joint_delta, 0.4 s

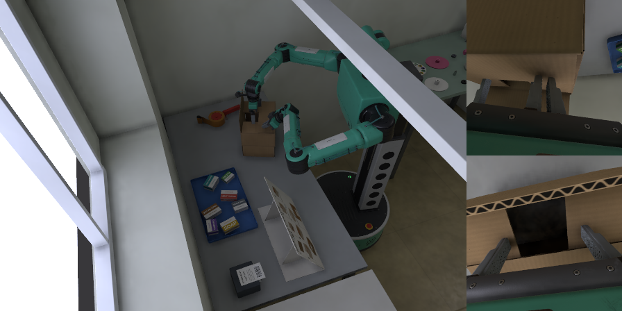R joints 79 44 -82 101 81 -92 67, 595 -219 213, 0 0 -100, -19 -98 0, 110. L joints 82 15 -98 113 35 -71 79, 549 -110 224, 61 -36 -71, 50 87 -1, 8. Torso joints 693. Base. Camera 737 1328 1635, 0 -66 -75, -99 9 -8

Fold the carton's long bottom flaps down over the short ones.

R553522522543515501406476 L497501497499500500500501 B500500500
